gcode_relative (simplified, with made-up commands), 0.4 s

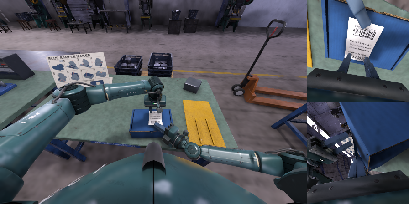R 406 -19 97, 69 70 -15, -21 0 -98, 0. L 500 -8 104, 11 0 -99, -1 100 0, 39. Base. Head 0 46. Camera 110 0 585, 70 0 -72, 0 -100 0

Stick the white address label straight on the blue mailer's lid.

T1 G91 G1 X0.0 Y0.0 Z0.0 A0.0 B0.0 C0.0 S0.0
T2 G91 G1 X0.0 Y0.1 Z-12.8
